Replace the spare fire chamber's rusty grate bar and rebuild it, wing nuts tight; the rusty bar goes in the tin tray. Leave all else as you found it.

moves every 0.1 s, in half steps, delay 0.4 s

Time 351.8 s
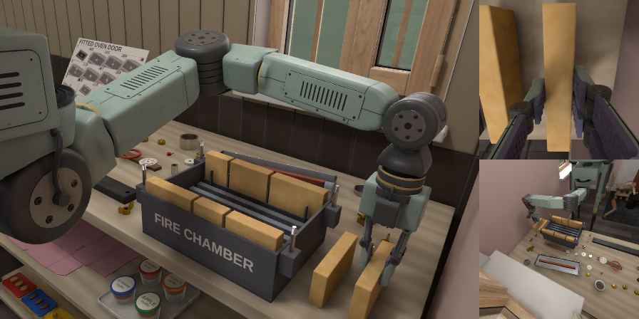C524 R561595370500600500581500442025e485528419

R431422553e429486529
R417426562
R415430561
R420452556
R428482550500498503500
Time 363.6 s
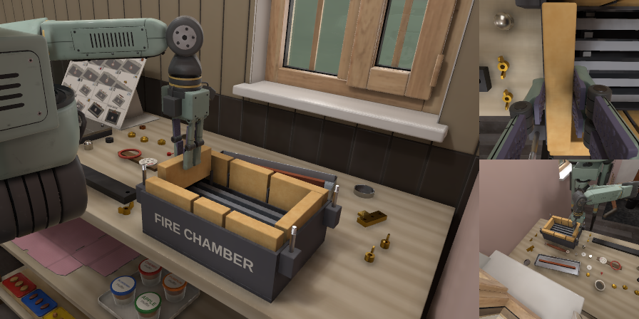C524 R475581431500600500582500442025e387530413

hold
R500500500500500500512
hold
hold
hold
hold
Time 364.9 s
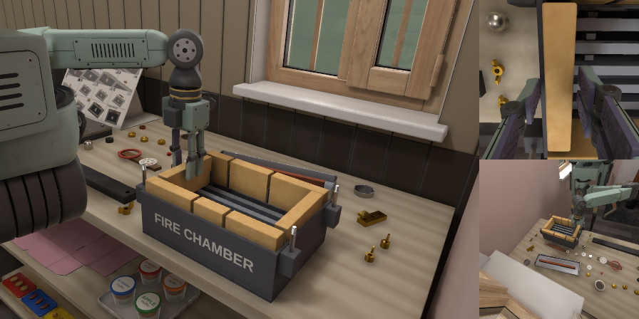C524 R475586430500600500582500442037e387532414

R478408512500520500500
R455430524500536500500
R429478537499548501500e458506469
R411514548499556501500e443504452
R398540555500560500500e436516445
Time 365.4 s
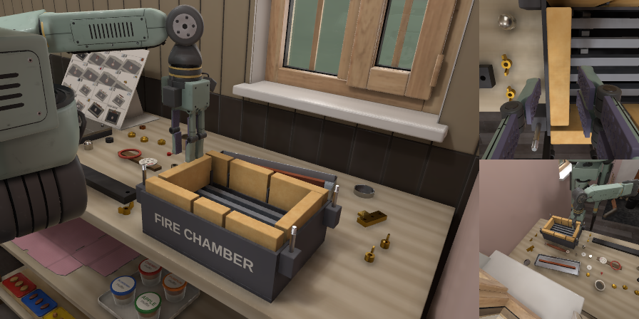C524 R475573431500600500581500441038e388526413

R391550560500564500500e439518442
R389552560501566501500e446530449
R390552558501566501500e456518450
R386552560501568501500e461528457
R389550560501566501500e466536466
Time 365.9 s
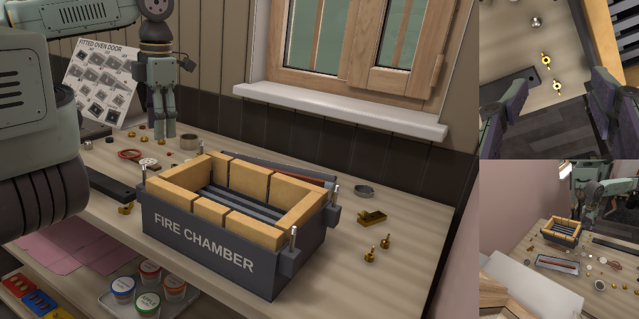C524 R457568440500600500550499413062e377527403

R387552561500568500500
R391554560500566500500
R402554551501560501500
R418556543501554501500
R447554530501542501500
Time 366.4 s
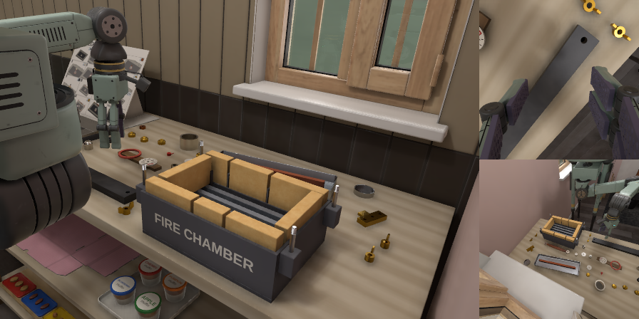C524 R428581455500600500494500400062e366534392

R478544515501526501500
R496526504501512501500
hold
hold
hold
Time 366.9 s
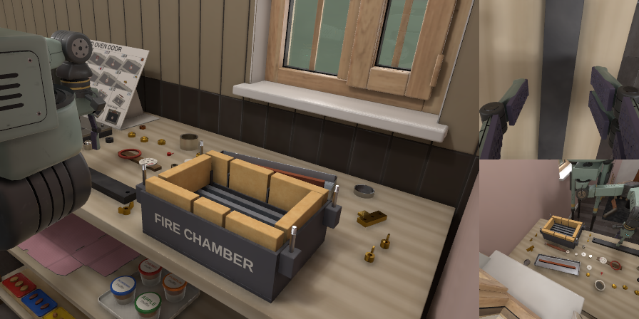C524 R405595467501600499447500415062e362546389

hold
R501508501
R501520501
R501538501501502499500
R500548500
R500542500501500501500
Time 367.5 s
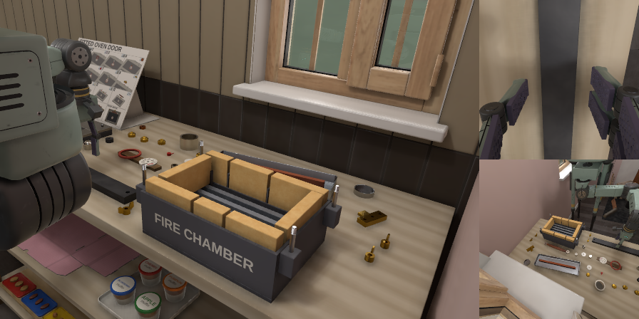C524 R405598468500600500443500418062e362547389

R500530500
R500512500
hold
R500500500
R500500500500500500460
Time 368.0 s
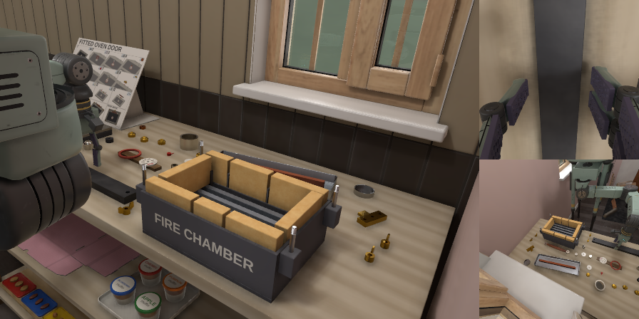C524 R405607468500600500442500418062e361552389

R500500500500500500460
R500500500500500500460
R500500500500500500460
R500500500500500500460
R501500501500500500490
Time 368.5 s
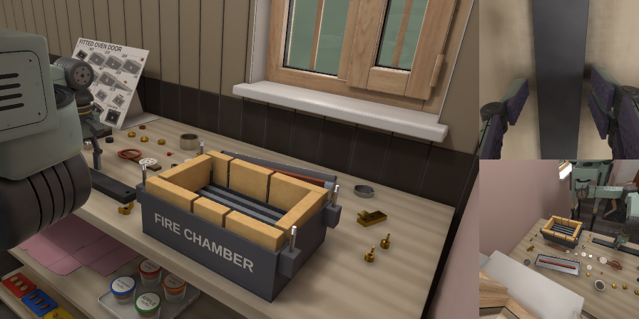C524 R405609468500600501442500418059e361552389

R501500501500500500490
R501500501500500500490
hold
hold
hold
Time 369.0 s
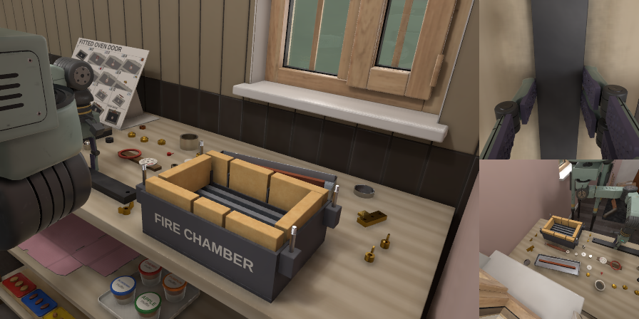C524 R405609468500600500442500418044e361552389

hold
R500484500
R500464500
R500426500
R504398498
R522392494
R545408485
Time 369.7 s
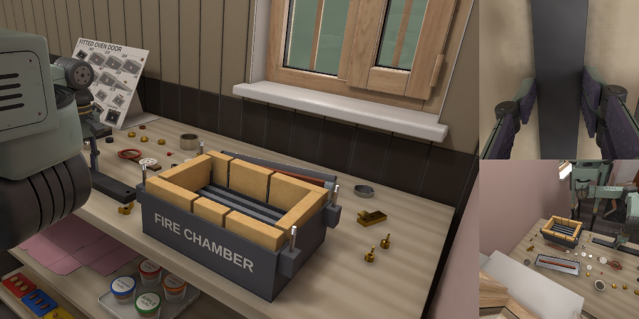C524 R405608468500600500442500418044e361552389

R576426472e519444515
R598440463e523438516
R612444460e530444526
R612448460e533458532
R615458460e538464536
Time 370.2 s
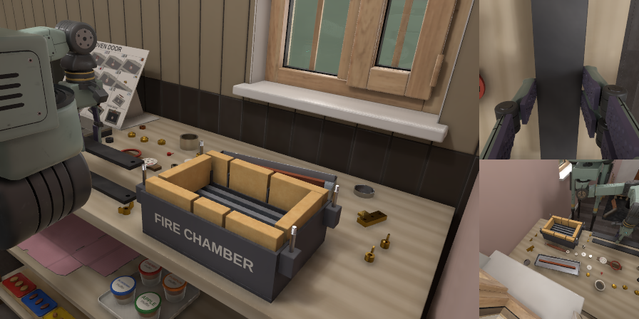C524 R411586466500600500443500418044e363541390

R620466457e544466541
R619472458e549468544
R620472457e557476551
R623472457e564486558
R623470457e571482556
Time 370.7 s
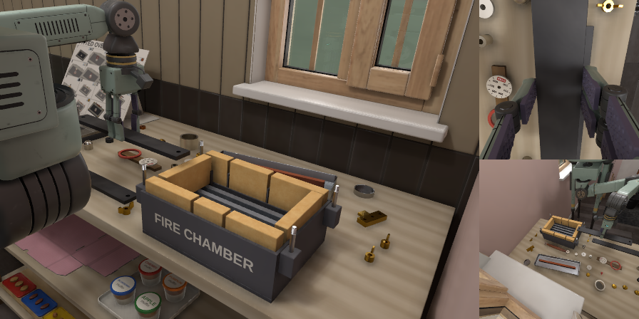C524 R440575456499600500443500418044e371529397

R623470457e576474550
R620472457e585468544
R620472457e593468541
R622472455e597474540
R619472458e603486539
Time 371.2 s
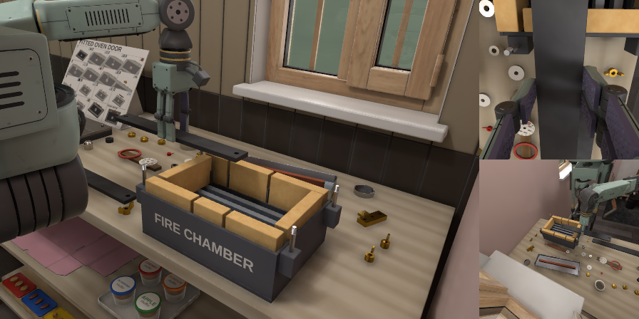C524 R471570445499600500443500418044e386523410

R615474460e600492534
R599494464e590518536
R580514471e573530530
R549530483e543530521
R522528494e516516509
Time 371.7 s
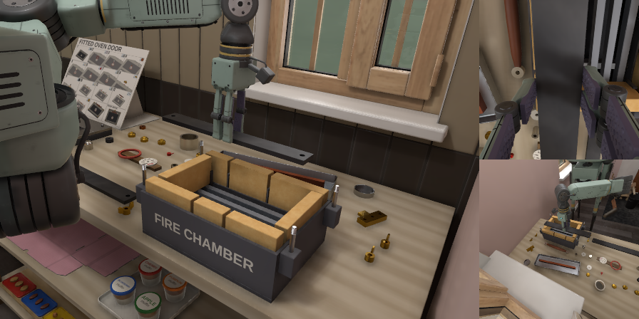C524 R501564434499600500443500418044e411516421

R504514498
hold
hold
hold
hold
